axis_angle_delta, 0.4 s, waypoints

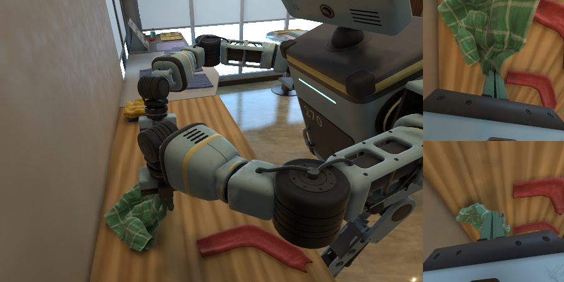R 577 -139 961, 5 21 -98, -100 1 -5, 2. L 580 78 947, 5 -10 -99, -100 0 -5, 2. Base. Camera 559 567 1445, -17 -82 -55, -97 23 -4

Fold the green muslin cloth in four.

right position: 0.5 -0.2 5.5; rotation: 0.05 -0.98 -0.18 2.4; gripper: 0.2
left position: 0.5 0.4 6.3; rotation: -0.65 -0.76 0.00 2.8; gripper: 0.3
base: 0.0 0.0 0.0
